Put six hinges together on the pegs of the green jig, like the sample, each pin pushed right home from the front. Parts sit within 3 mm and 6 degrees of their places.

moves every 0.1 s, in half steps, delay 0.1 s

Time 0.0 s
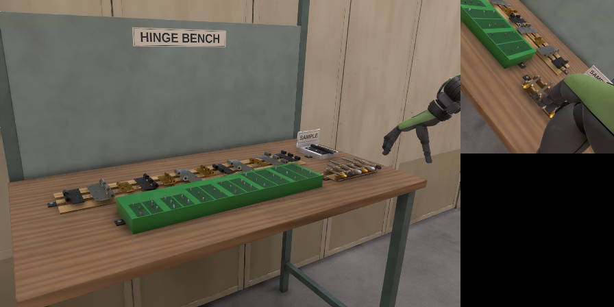C517 R628579504500600500423500564096t515488623i521606624m504606625r487607622e701482475

hold
Rm500498500
Ri498500500m500481499r500489501
Ri496500500m500456485r500458494
Ri495500500m502446462r502437467
Rm502460457r503451448
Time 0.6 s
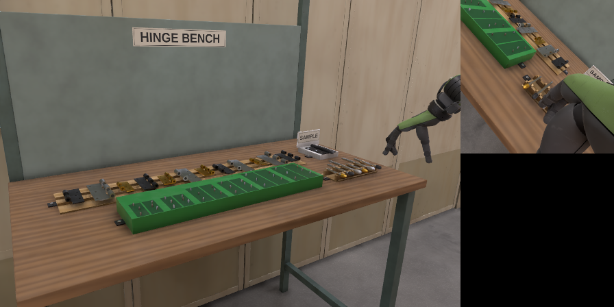C517 R628579504500600500423500564080t515488623i517606624m504560608r488561612e701482475

Ri498500500m502484470r502480459
Rr501497480
Rm500499494r500499493
Rm500500496r500500495
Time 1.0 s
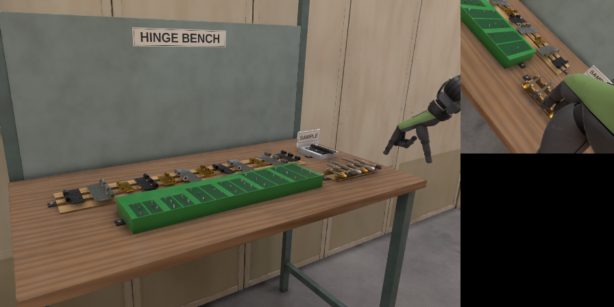C517 R628579504500600500423500564072t515488623i515605624m506544577r490540569e701482475

Rm500500497 B500500503
B502500510
B504500520
B505500530
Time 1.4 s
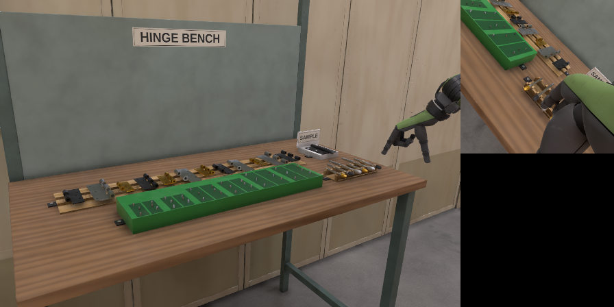C517 R625579504499600500422500562072t515488623i515606624m506544575r490540566e698482477

R496500501 B507500540
B509500549
B510501557
B511501565
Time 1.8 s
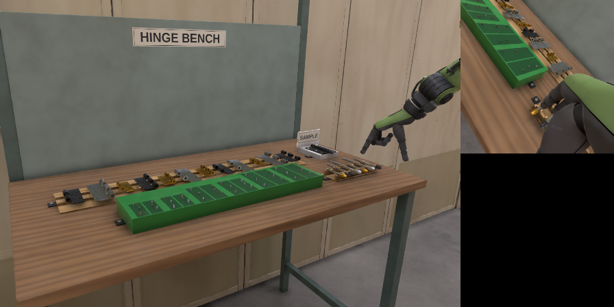C517 R606579506499600500414500551072t515488623i515606624m506544575r490540566e683482489

B512501570
B513501575
B514501579
R498498498 B515501582
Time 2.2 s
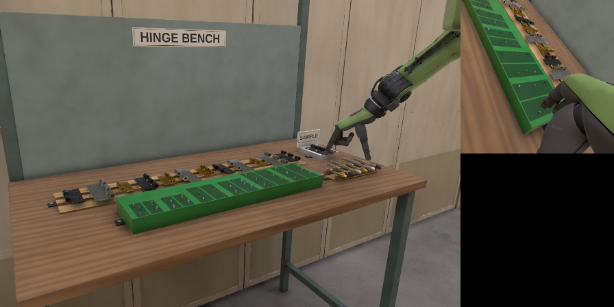C517 R577579503500600500405500532072t515488623i515606624m506544575r490540566e655482503

B515501584
B515501584
B515501583
B515501582
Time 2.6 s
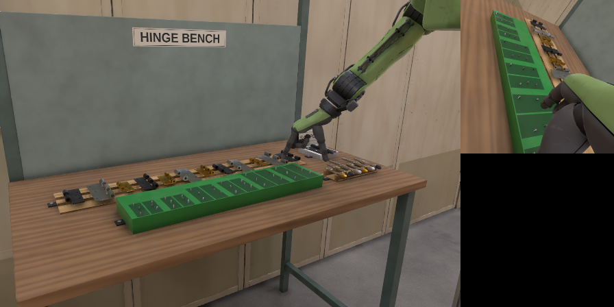C517 R544579493500600500400500508072t515488623i515606624m506544575r490540566e620482511

B514501579
B513501573
B512501568
B511501561
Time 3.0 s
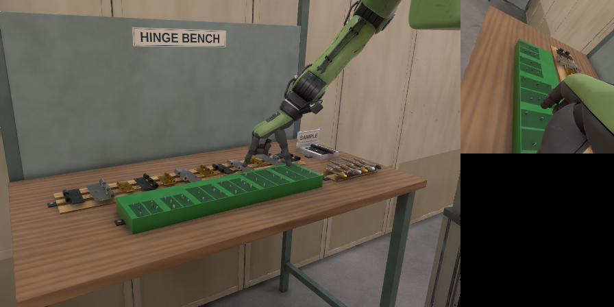C517 R518579477500600500401500486072t515488623i515606624m506544575r490540566e588482512

B509501553
B508501544
B506501535
B505500526
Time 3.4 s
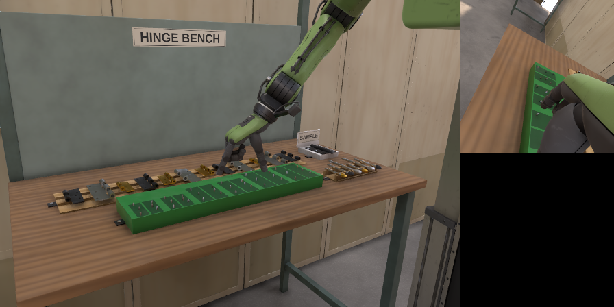C517 R504579464500600500404500473072t515488623i515606624m506544575r490540566e569482508

R502500502 B503500516
R502502502
hold
hold
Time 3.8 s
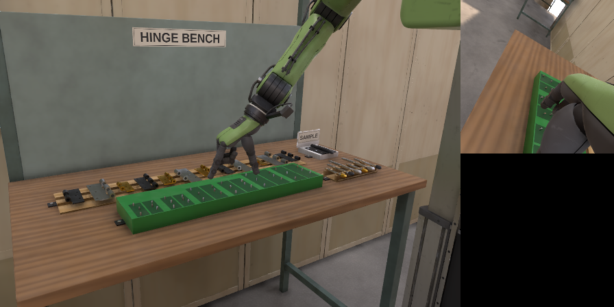C517 R502579462500600500405500470072t515488623i515606624m506544575r490540566e565482507

hold
hold
R496500501t500501500i500499500
R478500513503504504500t500509502i500492502
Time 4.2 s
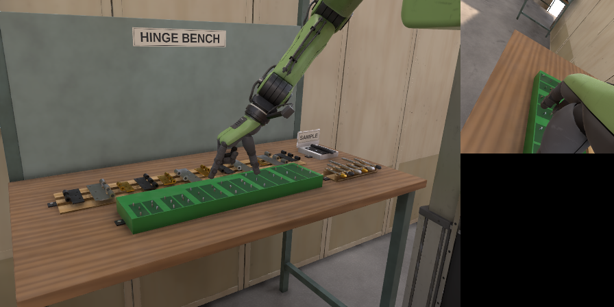C517 R502579462500600500405500470071t515488623i515605624m506544575r490540566e565482507

R458500525507510509500t500512501i500488501
R447498533509512511500t500515501i500485501
R441496536511514512500t500511500i500488500
R436494540513516512500t500511500i500489500
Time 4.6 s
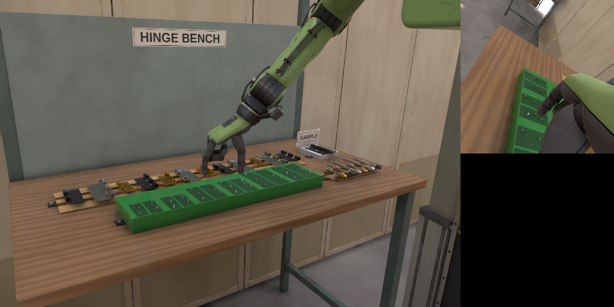C517 R491579468493600506403495478047t515504625i515588625m506544575r490540566e564485506

R434492542510518513500t500505500i500494500m500500499r500500499
R430490543510520513500t501519498i501481498m500500497r500500497
R429486545510520513500t499500500i500499500m500499500r500500499
R429484547510522513500t501515498i501487498m500500499r500500499
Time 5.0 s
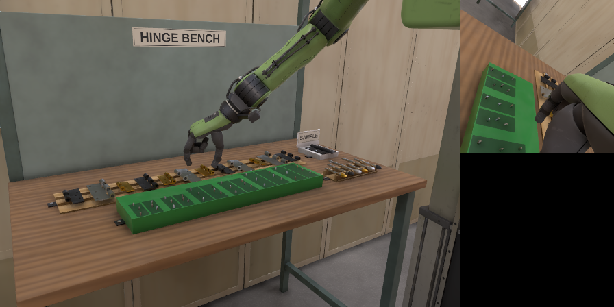C517 R477576478486598514401487491026t516518624i516573625m506543573r490540564e562491503

R427480549511522512500t499495500i499508500m500500502r500500502
R427476551510524513500i499507500
R426472553509528511500i499509501m500500501r500500501
R426468555506530513500
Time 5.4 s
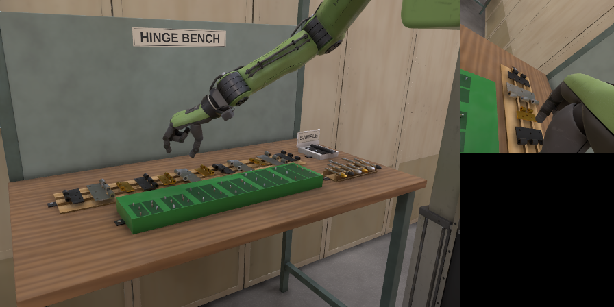C517 R462572489481595524402479507033t515514624i515581625m506543574r490540566e558497500

R424466554507532511500
R426462555505532511500
R430460553503534510500
R434456554501536508500
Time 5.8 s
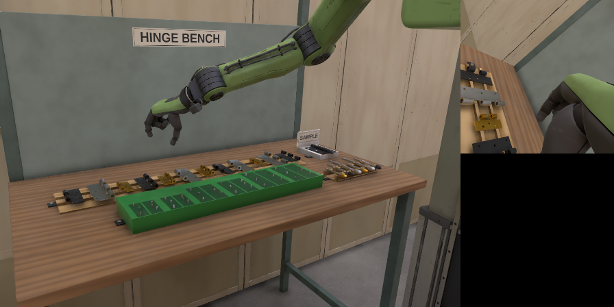C517 R448565500480593531409471529034t515513624i515581625m506543574r490540566e549504494

R439454550499536508500
R444454545495536505500
R447456537493538505500
R452460528490536503500
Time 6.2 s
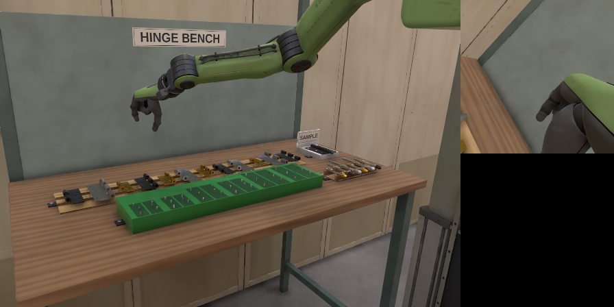C517 R436557509485594532420470552034t515513624i515581625m506543574r490540566e536508486

R457462518488534500500
R463466507484532498500
R464466497482528498500
R467468488482524498500
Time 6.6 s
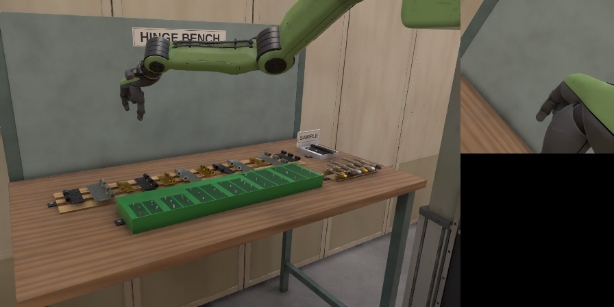C517 R427550510493597524435478572034t515513624i515581625m506543574r490540566e522507477

R470468482482522498500
R471470474480518495500
R472470470481516493500
R475470464481512493500
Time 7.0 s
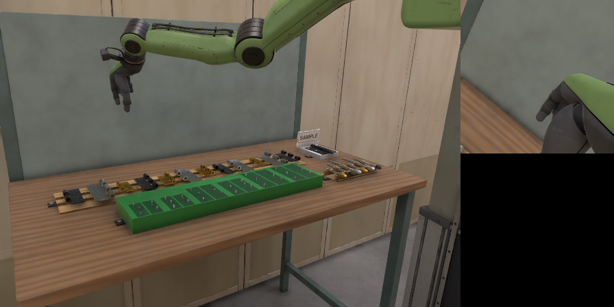C517 R421544505499599510445491583034t515513624i515581625m506543574r490540566e510501470

R478470467484510496500
R487480478490506497500
R497492494
hold
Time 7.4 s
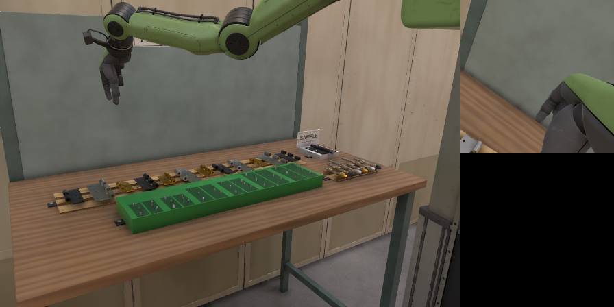C517 R418540500502600502449499586034t515513624i515581625m506543574r490540566e504497466

hold
hold
R500506498
R500516498e500516500
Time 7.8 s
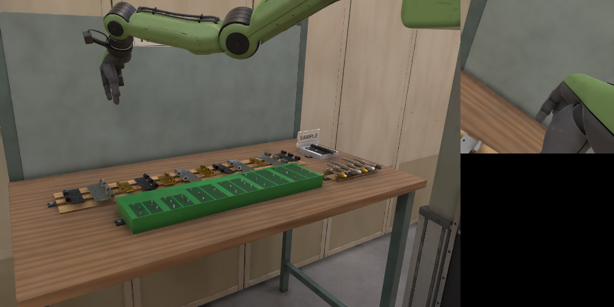C517 R418540500501600502448499586034t515513624i515581625m506543574r490540566e504498466

R500528498500500500500e500530500
R500538500e498540500
R498546502e500542500
R500554500e500546498
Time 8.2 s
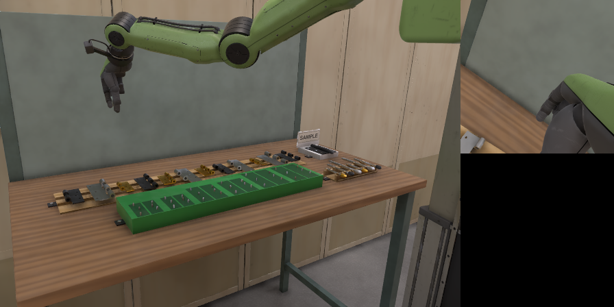C517 R418548500501600502448499586034t515513624i515581625m506543574r490540566e504505466

R500552498e500546498
R500546498e500544500
R500542500e500542500
R500542500e500542500
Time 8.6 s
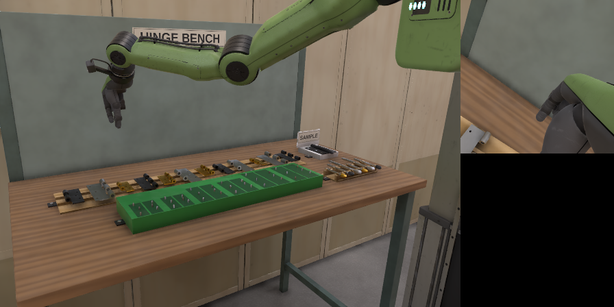C517 R418558500501600502448499586034t515513624i515581625m506543574r490540566e504514466

R500540500e500542500
R498540500e500542500
R498542498e500544500
R500544498e500546500
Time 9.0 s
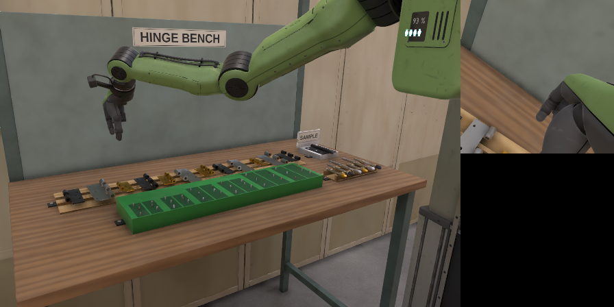C517 R418567500501600502448499586034t515513624i515581625m506543574r490540566e504523466

R500546498e500546500
R500544500e500544500
R500546500e500544500
R500544500e500544500
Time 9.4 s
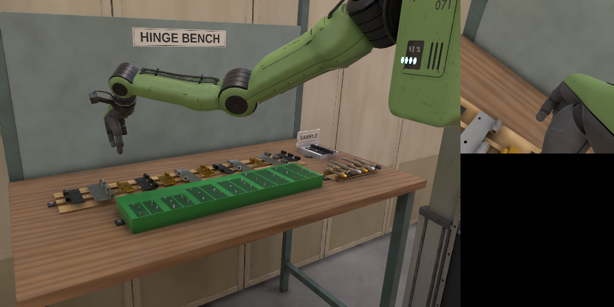C517 R418577500501600502448499586034t515513624i515581625m506543574r490540566e504533466

R500544500e500544500
R500544500e500544500
R500540500e500544500
R500532500e500542502
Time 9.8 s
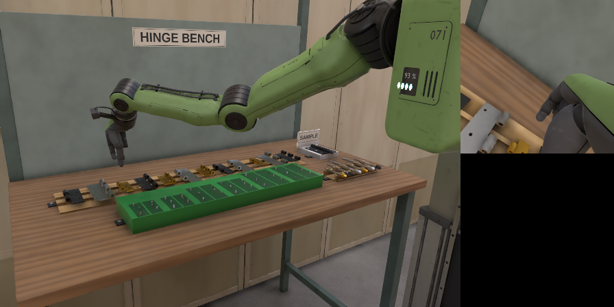C517 R418586500501600502448499586034t515513624i515581625m506543574r490540566e504542466

R500520500e500530502
R500510498
hold
hold
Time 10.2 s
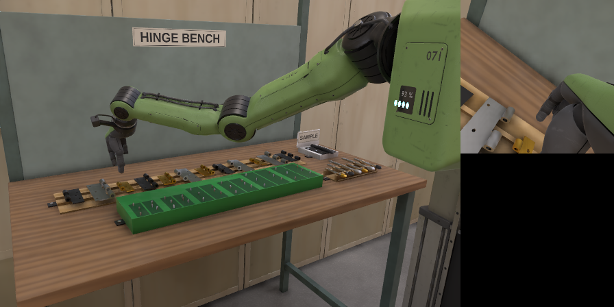C517 R418589500501600502448499586034t515513624i515581625m506543574r490540566e504546466

hold
hold
R502518500
R504532499
R506540497498500500500
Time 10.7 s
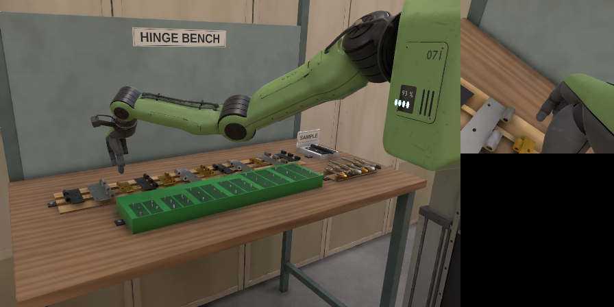C517 R418591500501600502448499586034t515513624i515581625m506543574r490540566e505547466

R503536496
R502532498498500500500
R502530498
R502526500500500502500
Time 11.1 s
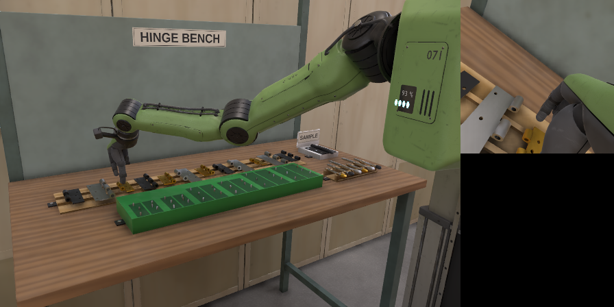C517 R419598499502600501448500586034t515513624i515581625m506543574r490540566e505549465

R502524500500500502500
R500518500
R500514500500500502500
R500508500
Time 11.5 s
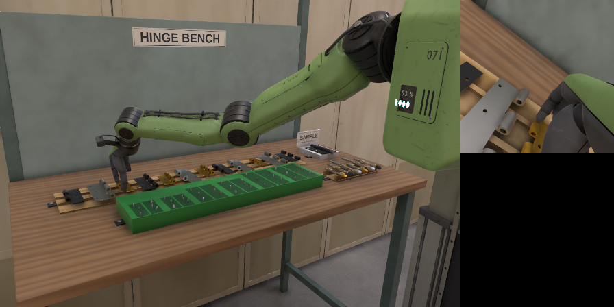C517 R419603499501600500448500586034t515513624i515581625m506543574r490540566e506550464

R500504498
hold
Rt500505500i500496500
Rt500513500i500488500
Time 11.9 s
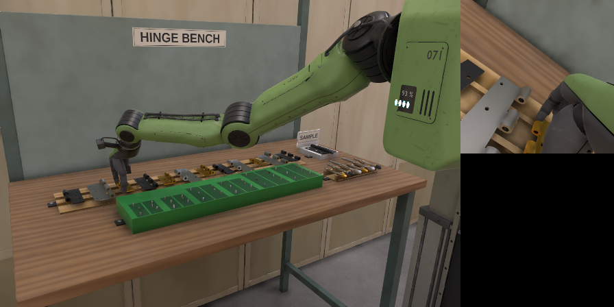C517 R419604499500600500448500586033t515514624i515580625m506543574r490540566e506550464

Ri500488500
Rt500503500i500491500
Rt501506499i501492498m500500499r500500499
Rt501507499i501491498m500500497r500500497
Rt501513498i501488498
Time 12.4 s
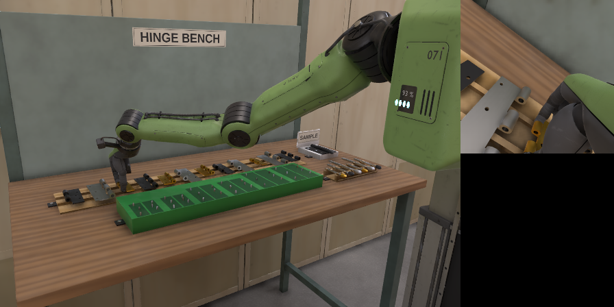C517 R419603499500600500448500586024t515519624i515573625m506543573r490540565e506550464

Rt501515498i501487498m500500497r500500497
Rt501515497i502486497m500500497r500501498
Rt501516497i502485497r500501498
Rt501517496i502484496m500501498r500501498
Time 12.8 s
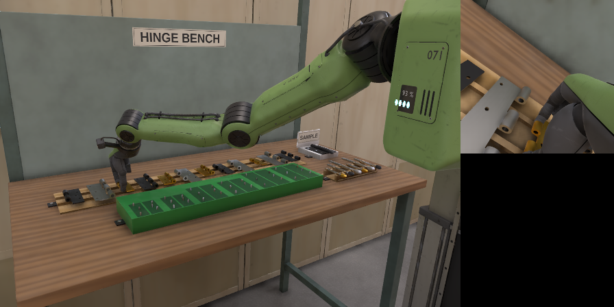C517 R419603499500600500448500586022t515520625i515573626m506543569r490541561e506550464

R500500500t501518496i502483496m500501498
R498490500t501519496i502482496r500500498
R498480500500500498500t502520495i503480495
R500468498500502498500
R505462495501504496500t502522494i503478494m500500499r500501499
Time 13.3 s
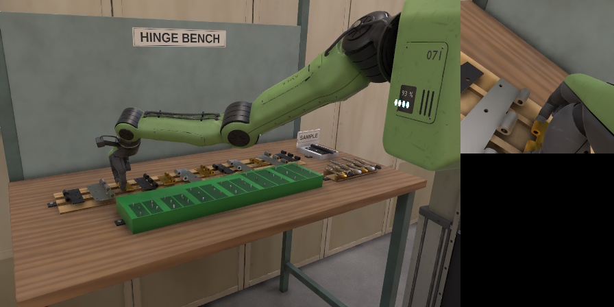C517 R419601499501600501448500586022t515521624i515572626m506544567r490541559e505549465

R512454489503506496500
R521452481502510498500t502524494i502476493m500500498r500501499
R530454470502512498500t502525493i503475492
R540460459500514498500
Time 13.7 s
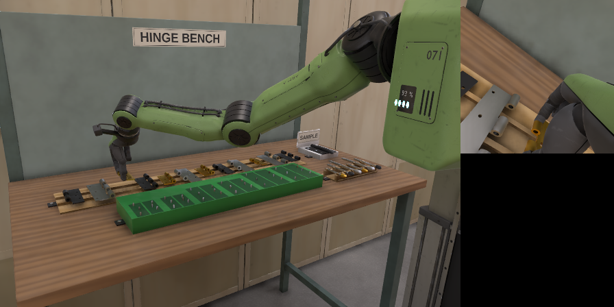C517 R422592496502600502453500588022t515521624i514572625m506544565r490543558e508551467

R546470456501516496500t502527492i504473492m500500499r500500499
R552484457501516496500t503528492
R554496461500514498500t503529491i504472491m500501498r500500499
R553504465500514498500
